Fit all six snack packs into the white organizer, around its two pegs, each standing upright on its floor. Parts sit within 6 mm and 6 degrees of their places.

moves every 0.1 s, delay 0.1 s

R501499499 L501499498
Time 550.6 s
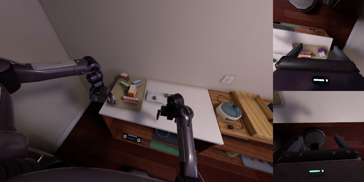C547 R551666332500600500598500481110e547629245 L443647358500600500402500518110e400550305 E511547

R501496502502501500500
R502484514510503502500
R505466530521505504500
R507449539528507504500
R508445535527506503500
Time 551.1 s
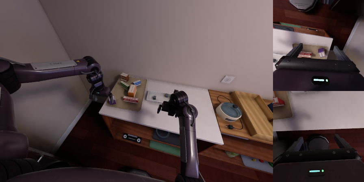C547 R552656342497598521597508477110e547629245 L443647358500600500402500518110e400550305 E511547

R506459522520504503500
R504481509
hold
R500500499501500500500
hold
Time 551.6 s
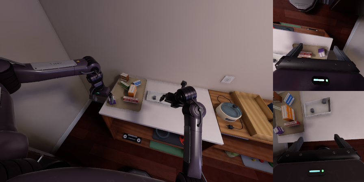C547 R554641351496590544595517474110e548629246 L443647358500600500402500518110e399550305 E511547

Re505501499
hold
hold
R501499499e506500500
hold
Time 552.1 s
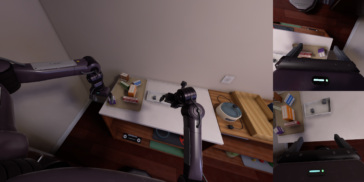C547 R554641350496590544595517474110e549630245 L443647358500600500402500518110e399550305 E511547

hold
hold
hold
B502503494
B506507485
B510512474
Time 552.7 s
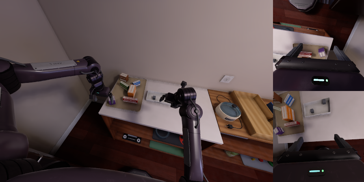C547 R554641351496590544595517475110e550630245 L443647358500600500402500518110e399550305 E511547

B514516463
B518521453
B522525445
B524527438
B527529432
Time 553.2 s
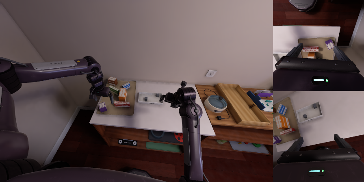C547 R554642351496590544595517475110e551630244 L443647358500600500402500518110e399550302 E511547

R502499498500500500500 B529531428
B530533424
R501500499 B531534422
L501499499 B531534423
B530532425
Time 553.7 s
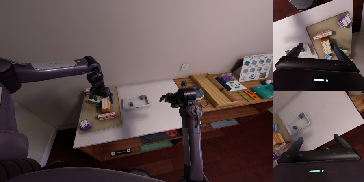C547 R554642351496590544595517475110e552630244 L444647358500600500402500518110e399550300 E511547

B528531428
B527529432
B524527438
B521524446
B518520454
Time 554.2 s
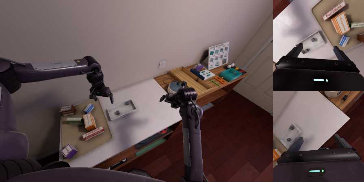C547 R554642350496590544595517474110e551630243 L444647358500600500402500519110e399550301 E511547

B514516464
B509512474
B505507485
hold
hold
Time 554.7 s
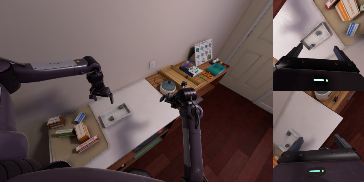C547 R554642350496590544595517475110e551630243 L444647357500600500402500518110e400549304 E511547

hold
hold
hold
hold
hold
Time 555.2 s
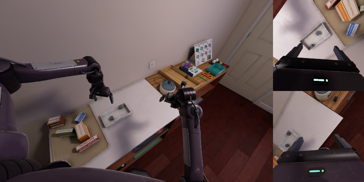C547 R554642351496590544595517475110e551630244 L443647358500600500402500518110e399550305 E511547

hold
hold
E504500
E523500
E554500
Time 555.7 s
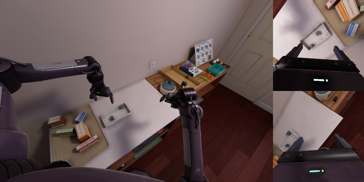C547 R555642350497590544595517474110e551630243 L445647359500600500402500519110e400550306 E511547

E586500
E606500
E608500
E591500
E559500
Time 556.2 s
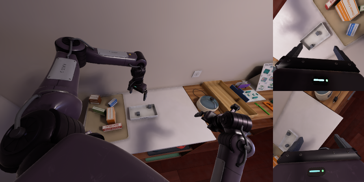C547 R603642311517590541572517433110e550630218 L509647370500600500422500562110e445550343 E539547

hold
hold
hold
hold
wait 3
R500503499e502503502 L500503498e504504500
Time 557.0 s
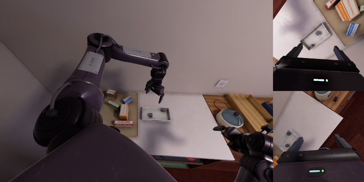C547 R614642295523590538561517423110e547630211 L530647367500600500432500573110e463550350 E547547

R500510499e502510502 L500510498e504511500
R500517498e502517502 L500517499e503519500
R500523498e502520500 L500522499e504523500
R500526499e501521499 L499525498e504523500
R500522498e502520501 L499522498e504522500
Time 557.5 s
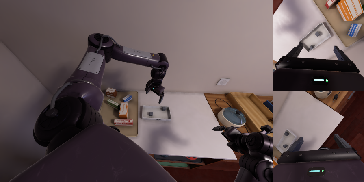C547 R614643295523590538561517423110e547630211 L530648367500600500432500573110e463550350 E547547

R499520498e502520502 L500520498e503521500
R499519498e502520502 L500519498e503521500
R500520498e502520502 L500519499e503522500
R500519499e502520502 L500518499e503521500
R500518499e502520503 L499517499e503520500
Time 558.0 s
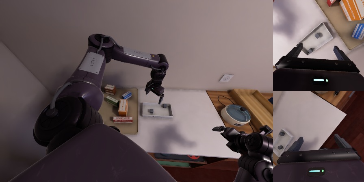C547 R614643295523590538561517423110e547630210 L530649367500600500432500574110e463550350 E547547

R500513498e502518505 L500512498e502517500
R500505498e502510504 L500505498
hold
hold
hold
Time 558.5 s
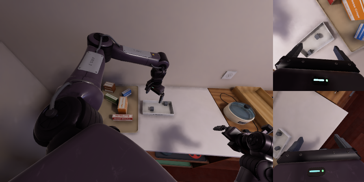C547 R614641295523590538561517423110e547630211 L530647367500600500432500573110e463549350 E547547

hold
L495501502500500500460
L488502507500500500460
L478505513500500500460
L470507519500501500500
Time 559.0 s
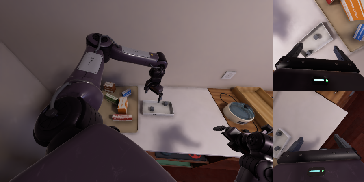C547 R614642295523590538561517423110e547630211 L527648368500600500432500573110e461550350 E547547

L464509524500501500460
L460509527501501500460e480502497
L458510528501501500473
L459509528500501500500
L458510528500501500500
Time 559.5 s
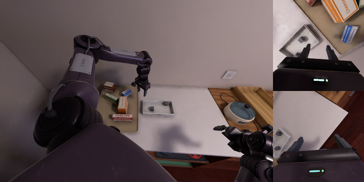C547 R614641295523590538561517423110e548630211 L508652382500600500434500575050e449551349 E547547

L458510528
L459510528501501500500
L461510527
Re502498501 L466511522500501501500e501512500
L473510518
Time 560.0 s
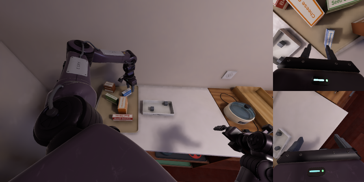C547 R614641295523590538561517423110e548630212 L485658399500600500435501576050e442555347 E547547

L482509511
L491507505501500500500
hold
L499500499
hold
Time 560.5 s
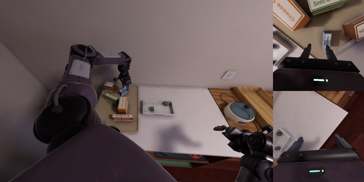C547 R614641294523590538561517423110e548630211 L476664405500600500436500576050e443559347 E547547

hold
L500499498
hold
L500496498
L500490498
L495489503500498500500
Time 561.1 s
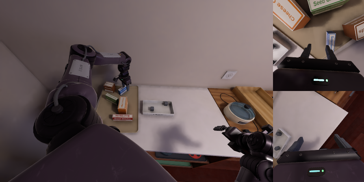C547 R614641294523590538561517423110e548630211 L476663405500600500435500576050e443559347 E547547

L487494512500495500500
L482503519500492500500
L481512520501491500500
L485518515501493500500
L491521508
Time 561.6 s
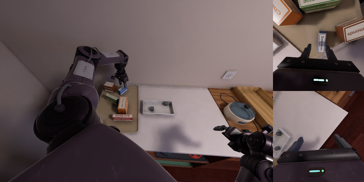C547 R614641295523590538561517423110e548630211 L469665413500600500427500568050e447561348 E547547

L497522502500499500500
L499520498
L500516498
L500511498
L500507498
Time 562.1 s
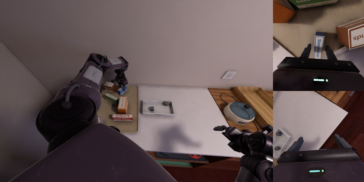C547 R614641294523590538561517423110e548630211 L467676415500600500425500567050e454569349 E547547

hold
hold
L500498497501500500470
hold
hold
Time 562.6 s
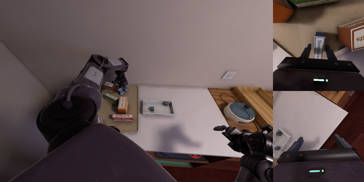C547 R614641294523590538561517423110e548630211 L467678415500600500426500567050e455571349 E547547

hold
hold
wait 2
L499499498500500500493
hold
hold
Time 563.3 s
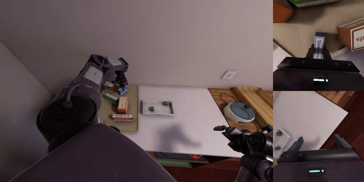C547 R614641294523590538561517423110e548630211 L467678415500600500425500567027e455571349 E547547

hold
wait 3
L502493497
L506488495500502500500
L518485490500506500500
L530485484500509500500
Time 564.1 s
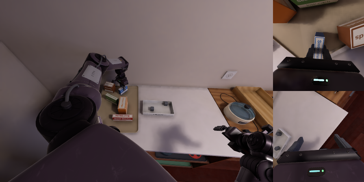C547 R614641294523590538561517423110e548630211 L469675414500600500427500569027e453569349 E547547

L540487480500512500500e505487502
L545490478500515500500
L547492477500516500500
L548493476499515500500
L548494477500515500500
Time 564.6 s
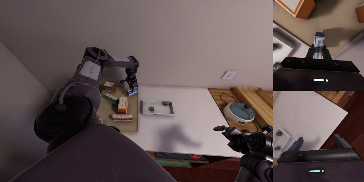C547 R614641294523590538561517423110e548630211 L492670404500600500447500585027e454563350 E547547

L547494477500516500500
L547494477500516499500e527495501
L548494477500515499500
L547494477500515500500
L547494477500515500500
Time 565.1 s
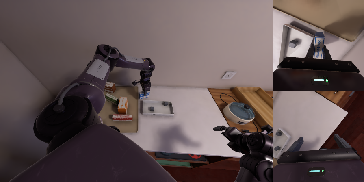C547 R614642294523590538561517423110e548630211 L519667392500600500474500597027e466561351 E547547

L547494478500515500500
L545495478500515500500
L539496481500513500500
L531497484500510500500
L521499488500507499500
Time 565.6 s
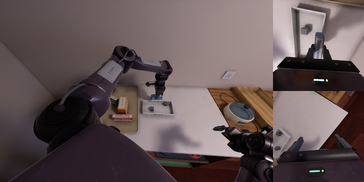C547 R614642295523590538561517423110e547630211 L542665381500600499501501600027e483561348 E547547

L512501493500504499500
L505501496
hold
L499499499501500500500
hold
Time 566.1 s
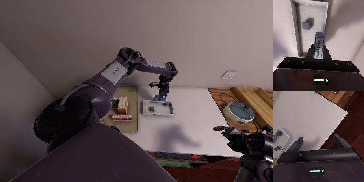C547 R614642295523590538561517423110e547630211 L548666379501600499507501600027e489562346 E547547

hold
L499498498
hold
L499500498
L499502499
L499504499
L499504499
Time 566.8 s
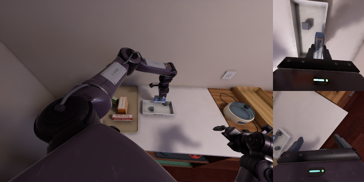C547 R614642295523590538561517423110e547630211 L547667379501600500507500600027e489562346 E547547

L500504498
L500504498e508502497
L500504498
L500504498
L499505498
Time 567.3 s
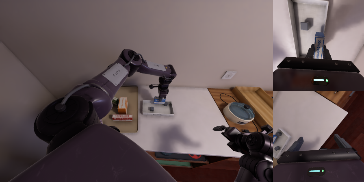C547 R614642295523590538561517423110e547630211 L547670379501600500507500600027e490564346 E547547

L499504499
L500504499
L500504499
L500504499
L500504499
